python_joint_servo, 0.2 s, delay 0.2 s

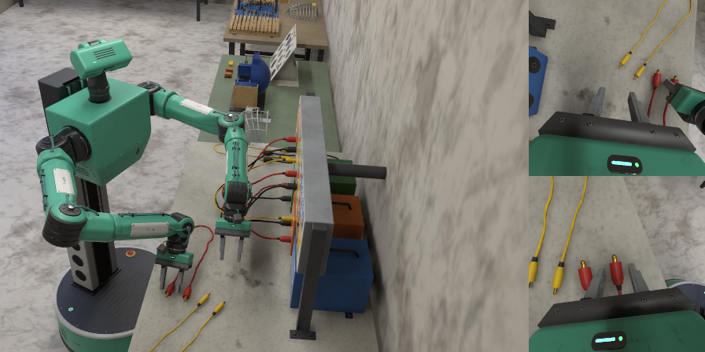R joints 97 44 -118 109 68 -91 145, 561 -317 19, 12 -49 -86, -97 -24 0, 43. L joints 91 -1 -94 59 97 -57 -8, 709 -188 122, 18 -46 -87, -92 -39 1, 43. Torso joints 621. Base. Camera 1276 -1234 1287, -34 75 -58, 89 45 7
right.servo_j([1.690, 0.760, -2.058, 1.903, 1.193, -1.583, 2.526])
right.gripper.move(0.043)
left.servo_j([1.582, -0.026, -1.647, 1.032, 1.697, -1.002, -0.136])
left.gripper.move(0.043)
torso.move(0.621)
base.move(0.000, 0.000, 0.000)

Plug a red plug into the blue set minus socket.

right.servo_j([1.676, 0.756, -2.061, 1.896, 1.179, -1.574, 2.530])
left.servo_j([1.582, -0.027, -1.646, 1.029, 1.698, -1.003, -0.138])
